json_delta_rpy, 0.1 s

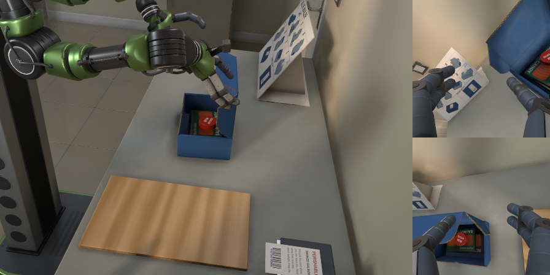R 621 -176 265, 64 28 -72, 15 -96 -24, 84, tips 0 -51 146, 12 49 147, -12 50 147. L 484 155 245, 95 -7 -30, -28 -60 -75, 84, tips 0 51 146, 12 -50 147, -12 -50 147. Base. Camera 642 -1070 757, -6 81 -59, 99 13 7

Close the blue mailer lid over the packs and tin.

{"right": {"position": {"x": 0.9, "y": 0.7, "z": 1.2}, "rotation": {"roll": -1.7, "pitch": -0.9, "yaw": 0.3}, "grip": 0.67}, "left": {"position": {"x": 13.3, "y": 0.4, "z": 4.7}, "rotation": {"roll": -7.2, "pitch": 4.1, "yaw": 4.6}}}
